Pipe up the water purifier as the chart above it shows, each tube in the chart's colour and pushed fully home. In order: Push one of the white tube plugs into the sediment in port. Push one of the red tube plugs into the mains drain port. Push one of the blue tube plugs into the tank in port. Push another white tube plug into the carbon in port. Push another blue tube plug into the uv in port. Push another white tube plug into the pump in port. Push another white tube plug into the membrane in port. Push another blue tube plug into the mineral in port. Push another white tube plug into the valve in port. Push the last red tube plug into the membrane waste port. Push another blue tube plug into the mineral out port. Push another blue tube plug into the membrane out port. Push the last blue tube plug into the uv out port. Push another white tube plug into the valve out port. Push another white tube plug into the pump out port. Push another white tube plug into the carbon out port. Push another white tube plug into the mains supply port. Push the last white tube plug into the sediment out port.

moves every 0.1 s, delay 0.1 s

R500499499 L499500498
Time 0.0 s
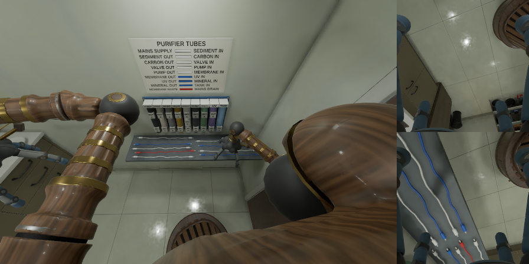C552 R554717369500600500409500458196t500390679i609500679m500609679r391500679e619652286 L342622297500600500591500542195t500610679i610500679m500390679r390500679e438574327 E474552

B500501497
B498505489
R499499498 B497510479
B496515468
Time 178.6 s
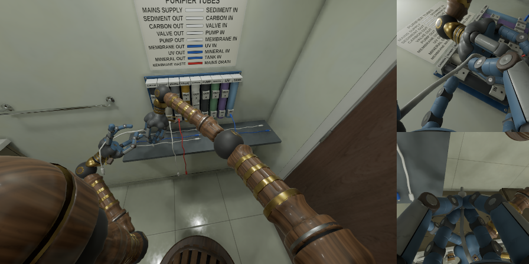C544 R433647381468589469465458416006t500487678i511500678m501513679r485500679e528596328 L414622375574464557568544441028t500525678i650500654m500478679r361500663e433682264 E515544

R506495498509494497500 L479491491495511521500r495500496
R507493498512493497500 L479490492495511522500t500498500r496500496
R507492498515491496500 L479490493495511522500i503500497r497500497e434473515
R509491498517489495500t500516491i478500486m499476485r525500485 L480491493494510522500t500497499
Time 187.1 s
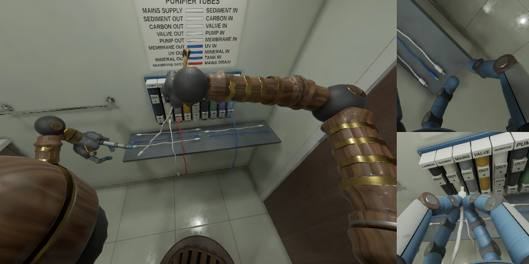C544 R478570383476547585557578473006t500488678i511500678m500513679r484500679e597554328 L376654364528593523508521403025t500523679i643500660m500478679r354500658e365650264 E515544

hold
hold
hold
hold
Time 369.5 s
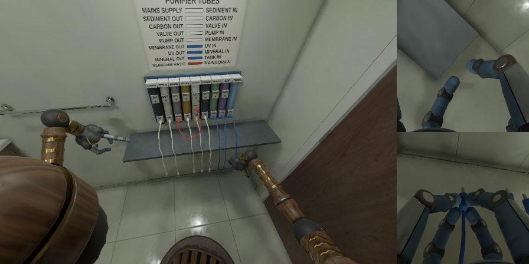C544 R571737395488593534412474540015t500483679i517500679m500518679r483500679e606662270 L367655379521594528506527404024t500522679i646500658m500478679r354500657e364648275 E515544

R500499499495500498500t500505497i492500495m500491495r509500495
R500498500497500499500t500512491i481500487m500480487r519500487
Rt500519486i472500480m500472479r528500479
hold
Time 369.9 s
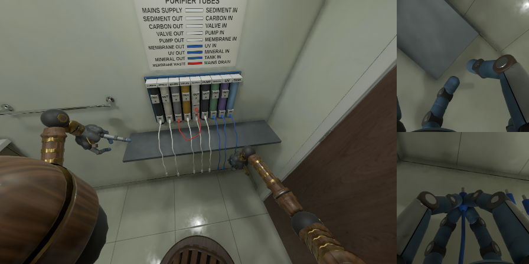C544 R571737395490596527412479542010t500485679i515500679m500515679r485500679e606659275 L367655379521594528506527404024t500522679i646500658m500478679r354500657e364648274 E515544

Rm500474482r526501482
R501499499t500518489
R501495497500497498500
R501489493501494495500r526500482e507496499
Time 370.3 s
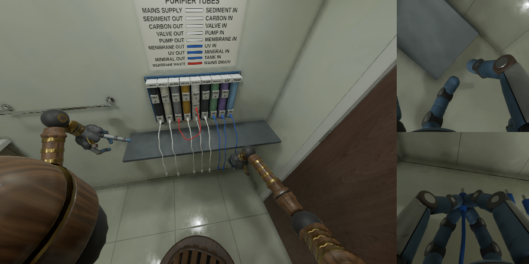C544 R571737395490596527412479542009t500486678i515500678m500514678r486500678e606659275 L367655379522594528506527404024t500522679i646500658m500478679r354500657e364648275 E515544

R502480490502490492500
R504473486503486489500
R505464481503482485500
R505458478504478481500
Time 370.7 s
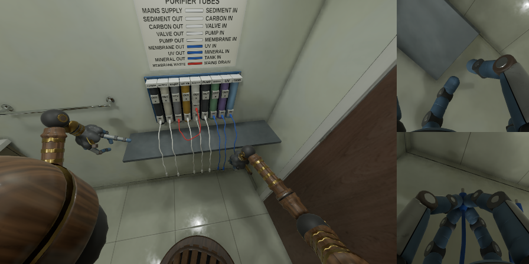C544 R572729391497596529404489527009t500486678i515500678m500514678r486500678e611658272 L367655379522594528506527404024t500522679i646500658m500478679r354500657e364648274 E515544

R505454477504476480500e529485495
R505453478504475479500e532478499
R505453481504475479500
R505454484504474479500
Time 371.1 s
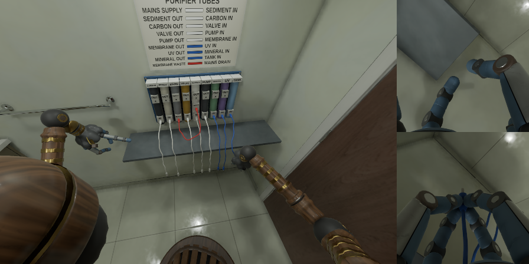C544 R575709382514591538402518492009t500486678i515500678m500514678r486500678e623652268 L367655379522594528506527404024t500522679i646500658m500478679r354500657e364648275 E515544

R504455489504474478500
R503455494504475478500
R502456498504475479500
R502456500505474479500
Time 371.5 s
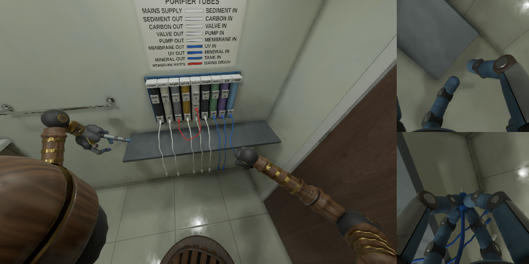C544 R577686377526580554428553456009t500486678i515500678m500514678r486500678e639633272 L367655379522594528506527404024t500522679i646500658m500478679r354500657e364648275 E515544

R502457501505474479500
R502457501504475479500
R502456501504475480500
R500455503505475480500
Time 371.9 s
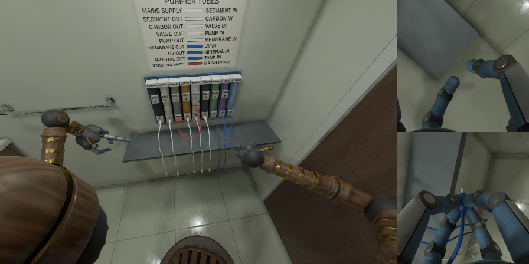C544 R577669378527568568465572441009t500486678i515500678m500514678r486500678e648617276 L367655379522594528506527404024t500522679i646500658m500478679r354500657e364648275 E515544

R497453507505475480500
R494451511505476480500
R490449515505476481500
R487448518504476481500
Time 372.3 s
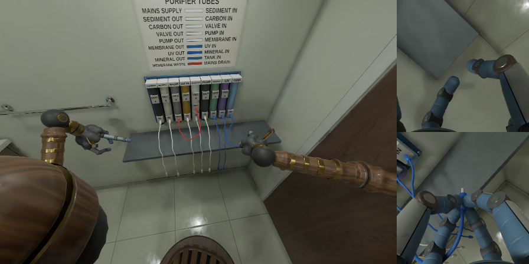C544 R576648383518556581513580442009t500486678i515500678m500514678r486500678e655590279 L367655379522594528506527404024t500522679i646500658m500478679r354500657e364648275 E515544

R484447520504477482500
R480447523505478483500
R475452525504480485500
R470460526503483487500
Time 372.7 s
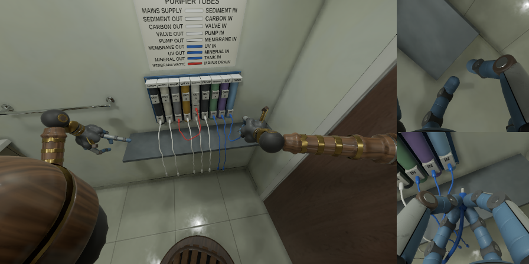C544 R567624392502547588554573459009t500486678i515500678m500514678r486500678e654561283 L367655379521594528506527404024t500522679i646500658m500478679r354500657e364648275 E515544

R464469527503487490500e474471525
R459478529502491493500
R457488533501495496500
R457496535501497498500
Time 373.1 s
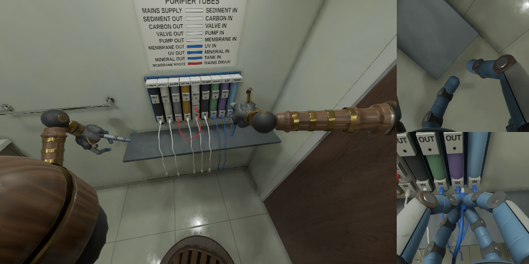C544 R551610406492545589573564474009t500486678i515500678m500514678r486500678e643545294 L367655379521594528506527404024t500522679i646500658m500478679r354500657e364648275 E515544

R463501535
R472502533501499500500
R481503528
R489504522
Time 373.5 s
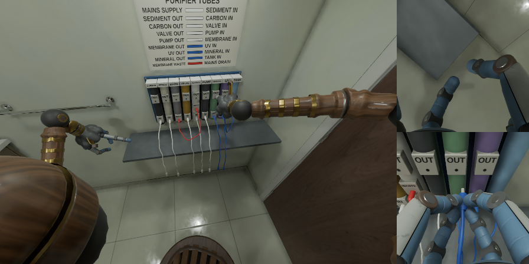C544 R534610422490545589575562477009t500486678i515500678m500514678r486500678e628546309 L367655379521594528506527404024t500522679i646500658m500478679r354500657e364648274 E515544

R496503515
R500501509
hold
R501500500
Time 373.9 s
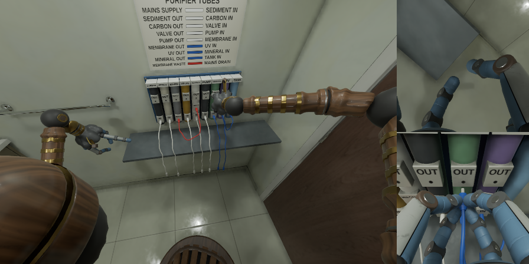C544 R531611430490544589575562478009t500486678i515500678m500514678r486500678e622548314 L367655379521594528506527404024t500522679i646500658m500478679r354500657e364648274 E515544

hold
hold
R501499498
R501499499
R501499501
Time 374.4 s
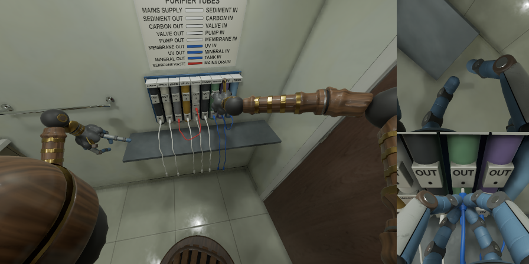C544 R531611431490544589575562478009t500486678i515500678m500514678r486500678e622548314 L367655379522594528506527404024t500522679i646500658m500478679r354500657e364648274 E515544

R501499503501500500500
R501499504
R500499506501500501500m499474483r526499483
R500499506
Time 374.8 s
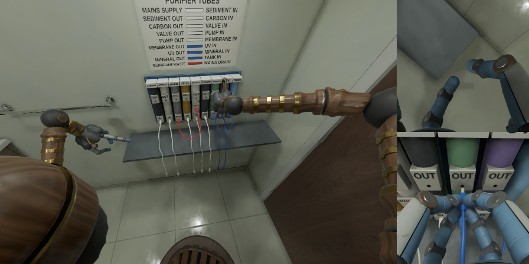C544 R531611433490543589575562478009t500486678i515500678m500514678r486500678e622549314 L367655379522594528506527404024t500522679i646500658m500478679r354500657e364648274 E515544

R500499505
R500499503
R501499502
hold
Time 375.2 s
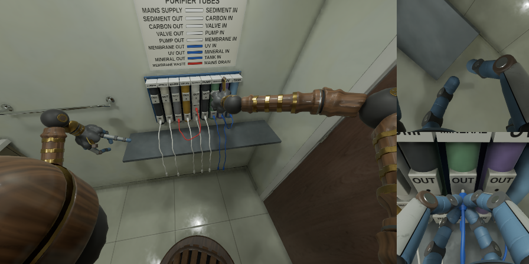C544 R530611435490543590575563478009t500486678i515500678m500514678r486499678e620550316 L367655379522594528506527404024t500522679i646500658m500478679r354500657e364648274 E515544

hold
R500499505
R500499510
R499499512
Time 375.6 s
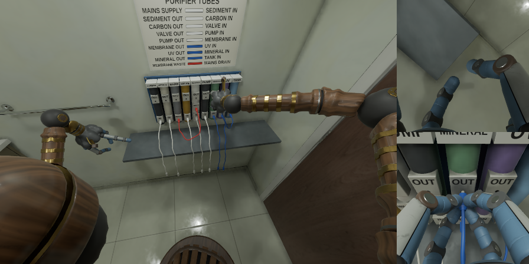C544 R530611437490543590575563478009t500486678i515500678m500514678r486500678e620550316 L367655379522594528506527404024t500522679i646500658m500478679r354500657e364648275 E515544

R499499514
R500499517m501473481r527500481
R500500515
R501500512
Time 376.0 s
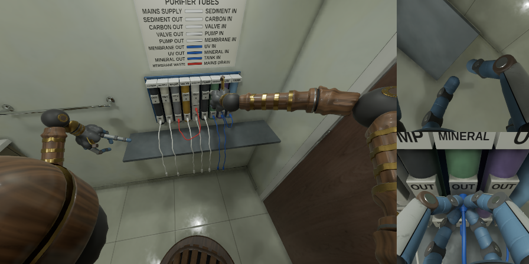C544 R529611440489544589575563478009t500488677i514502677m499516678r485501678e618550319 L367655380522594528506527404024t500522679i646500658m500478679r354500657e364648276 E515544

R502500507
R502500501
R503500497
R502500496
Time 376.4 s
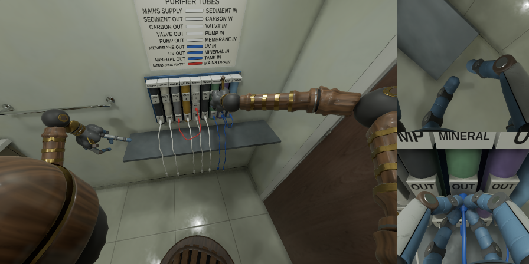C544 R530611439490543590575563478009t500487677i514501677m499516678r486501678e618550317 L367655380522594528506527404024t500522679i646500658m500478679r354500657e364648275 E515544

hold
Rt500518489m500473483r527500483
hold
Rt500514491i479500487m500479487r520500487
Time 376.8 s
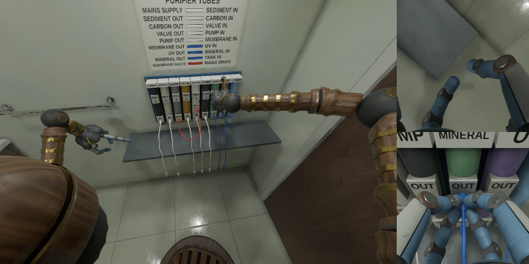C544 R530611438490543590575563479009t500487678i514501678m500515678r486500678e619550316 L367655379521594528506527404024t500522679i646500658m500478679r354500657e364648274 E515544

Rt500505497i493500496m500493496r507500496
Rt500499500i500501500m500501500r499500500
Ri501500500m500501500r499500500
Rt500499499i501500499m500502499r498500499
